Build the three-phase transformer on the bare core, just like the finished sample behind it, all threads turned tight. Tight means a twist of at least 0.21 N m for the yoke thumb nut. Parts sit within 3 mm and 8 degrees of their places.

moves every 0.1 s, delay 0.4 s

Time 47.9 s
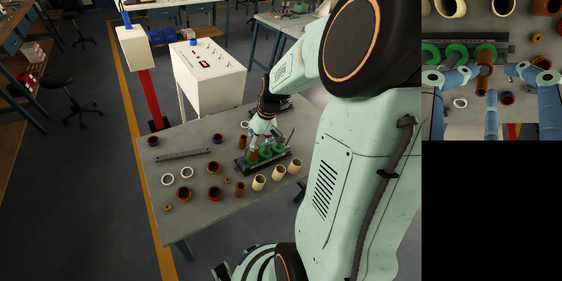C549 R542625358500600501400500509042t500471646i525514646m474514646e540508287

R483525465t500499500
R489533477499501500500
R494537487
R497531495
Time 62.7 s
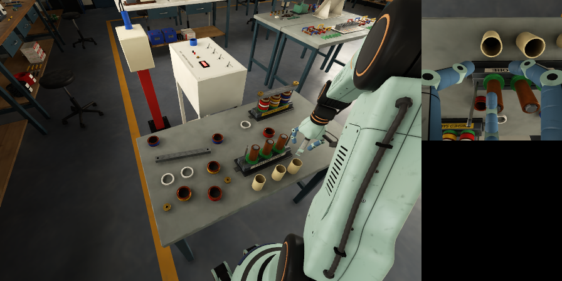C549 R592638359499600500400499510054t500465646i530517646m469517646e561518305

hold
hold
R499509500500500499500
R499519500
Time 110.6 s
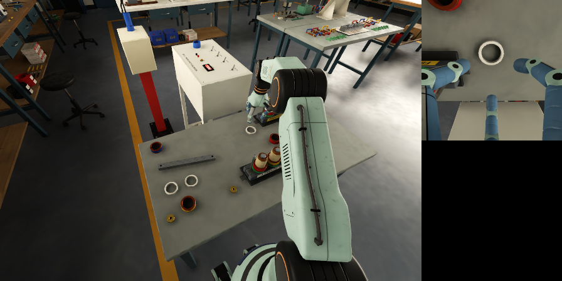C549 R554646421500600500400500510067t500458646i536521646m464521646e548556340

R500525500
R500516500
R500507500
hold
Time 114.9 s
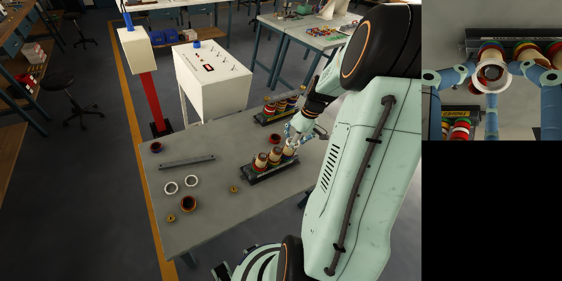C549 R585637370501600500401501511051t500466646i529517646m471516646e558521310

R500516500
R500508500
hold
hold
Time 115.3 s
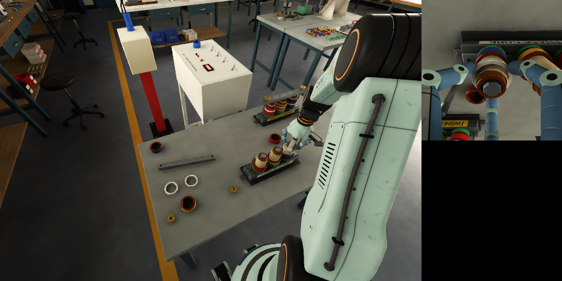C549 R586647370500600500401500510051t500466646i529517646m471516646e560525314

R500500500t500509497i488493496m510493496
R500500500t500503499i496498499m504498499
R500493500t500499500i501501500m499501500
R500482500t500497500i503502500m498502500
R499468500t500495500i504502500m496502500
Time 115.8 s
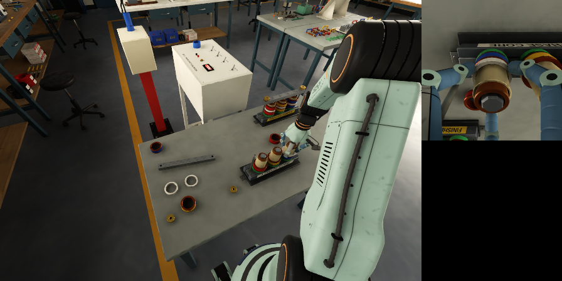C549 R586650370500600500401500510051t500466646i530516646m472516646e560526316

R496458499t500493500i505503500m494504500
R487454497
R477456495
R465466492t500499501
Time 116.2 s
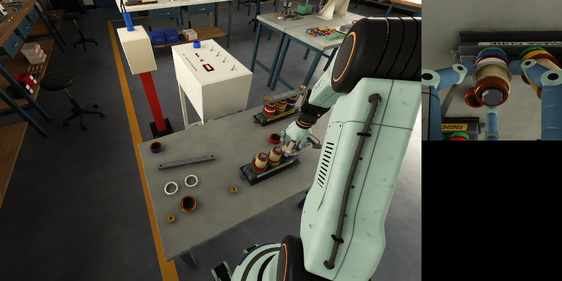C549 R585644370500600500401500510056t500464646i532518646m469518646e559523312

R456480489
R451492488
R448499487
R448504487
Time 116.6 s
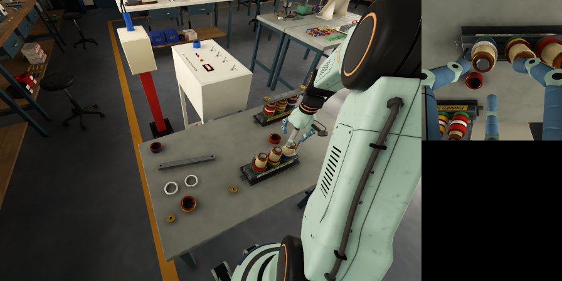C549 R578625369501600501401501511067t500458646i536520646m464521646e551514300

R449505488
R448505487
R449505487
R448505487
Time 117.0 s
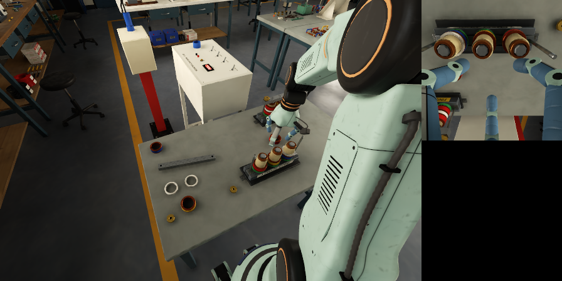C549 R557622363501600500401501510068t500458647i536520646m464521646e543510293

R448505487
R447505487
R449505487
R448506487
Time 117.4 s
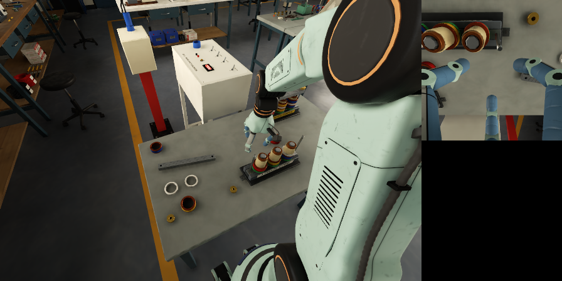C549 R534625358501600500401501510068t500458647i536520646m464521646e537509290

R449506488
R449505488
R449506487
R452511488499500500500
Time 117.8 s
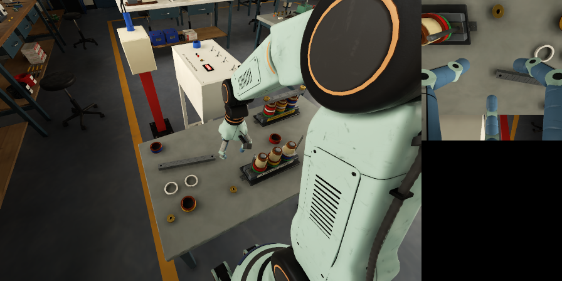C549 R511627352501600501401501511068t500458647i536520646m464521646e531510289

R456518489
R467528492
R479534495
R490529498
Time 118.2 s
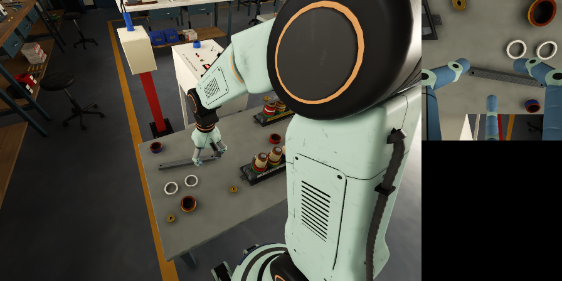C549 R489629346501600500401501510068t500458647i536520646m464521646e523512292

R497520499
R500510499
R501503500
hold
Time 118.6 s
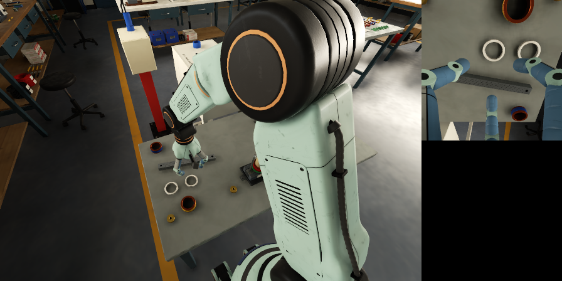C549 R476642343501600500401501510068t500458647i536520646m464521646e515518298

hold
R501507500
R502516500501500500500
R502528501
